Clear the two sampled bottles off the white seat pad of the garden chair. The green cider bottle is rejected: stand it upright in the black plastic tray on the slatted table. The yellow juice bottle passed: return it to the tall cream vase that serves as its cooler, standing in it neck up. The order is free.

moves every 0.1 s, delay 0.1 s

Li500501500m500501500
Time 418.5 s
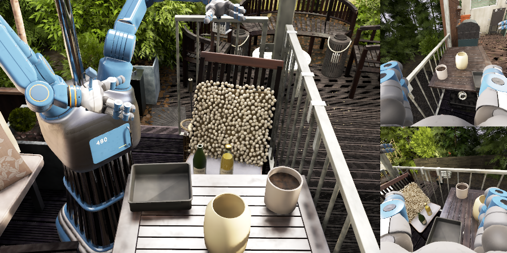C537 R453637471593518532528518406114t500428616i515570617m485570617e356582497 L535628601522510403403508479115t500572616i515429617m485429617e448628671

L499503498504498502500t500495500i500506500m500506500
L499509494509495505500t500488500i500512500m500512500
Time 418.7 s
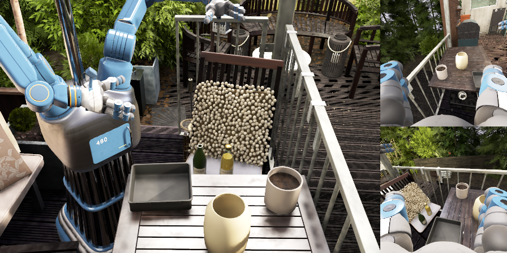C537 R453637471593518532528518406114t500428616i515570617m485570617e356582497 L535629601522511403403508479115t500572616i515430617m485430617e448628671

L498512491512493506500t500492502i500502501m500502501
L499513490513492506500t500489503i500507502m500507502
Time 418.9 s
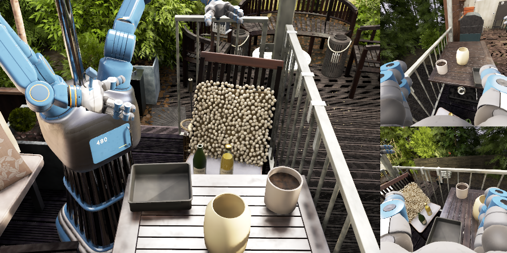C537 R453637471593518532528518406114t500428616i515570617m485570617e356582497 L535631599526520405403506475104t500565617i515438618m485438618e446624670

L501514491514491506500t500499499i500503499m500503499
L502514492513490506500t500500498i500502499m500502499
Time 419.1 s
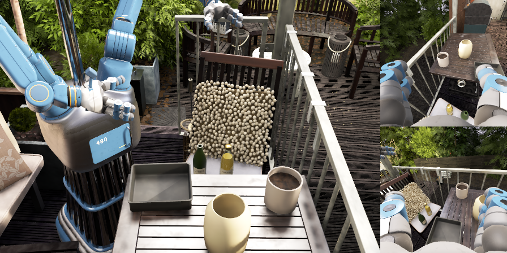C537 R453637471593518532528518406114t500428616i515570617m485570617e356582497 L534634597530530410405504469100t500560618i515438619m485438619e444617667

L502514491513489506500i500500498m500500498
L503514491512488505500t500498500i500501500m500501500
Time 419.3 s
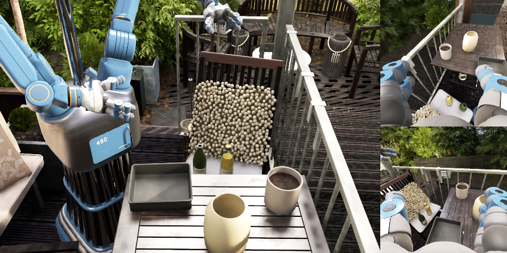C537 R453637471593518532528518406114t500428616i515570617m485570617e356582497 L535637595536541416408503462098t500561617i515440618m485440618e442609663

L504516491512488504500t500487501i500510501m500510501
L505517491512488503500t500497500i500502500m500502500
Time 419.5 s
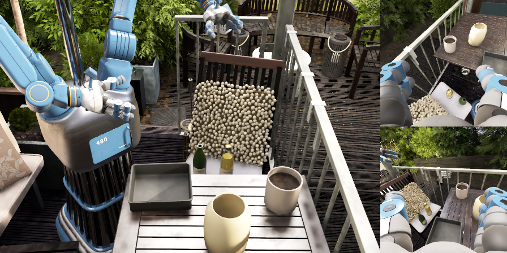C537 R453637471593518532528518406114t500428616i515570617m485570617e356582497 L536641593542550424411504454097t500560617i515441618m485441618e440602658

L506518491511487502500t500491501i500508501m500508501
L506519491510486502500t500506499i500497499m500497499
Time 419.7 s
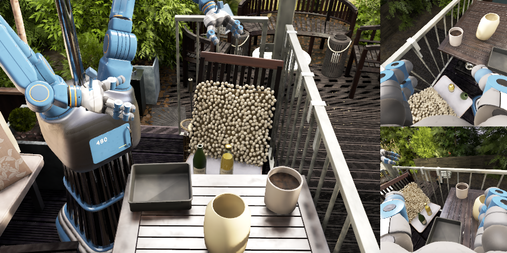C537 R453637471593518532528518406114t500428616i515570617m485570617e356582497 L537645591548557433416507446088t500555617i515445618m485445618e440595652

L507522490510486501500
L508526490510486500500
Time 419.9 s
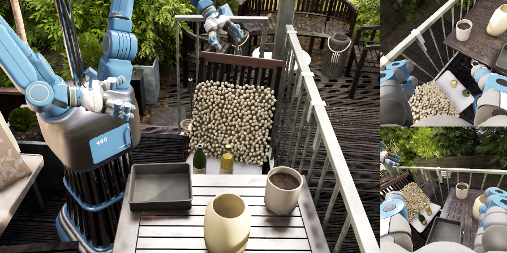C537 R453637471593518532528518406114t500428616i515570617m485570617e356582497 L538649589554563443422510438088t500556617i515445618m485445618e440590645

L507532490510486499500t500503499
L506539490509486499500
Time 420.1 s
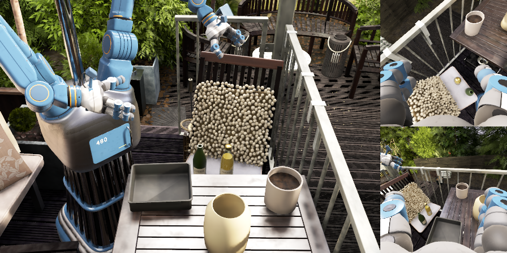C537 R453637471593518532528518406114t500428616i515570617m485570617e356582497 L540656587559566455430516431094t500559616i515443618m485443618e443584637

L504542491507487499500
L503540493505489498500
